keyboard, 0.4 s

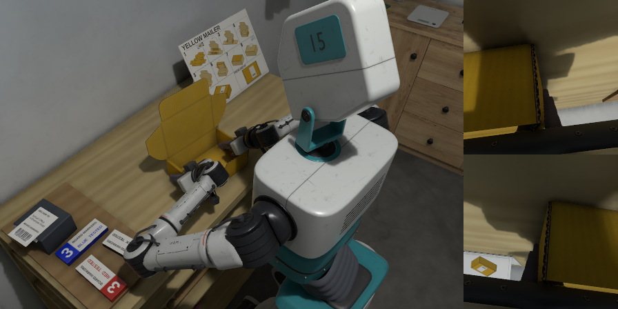R -25 1003 1065, -55 65 53, -70 0 -72, 9. L -186 1000 902, -56 63 54, -69 1 -72, 11. Base. Camera 1025, 0 70 71, 100 0 0

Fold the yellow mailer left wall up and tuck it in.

R> x9 L> a1 f5 w1 z11
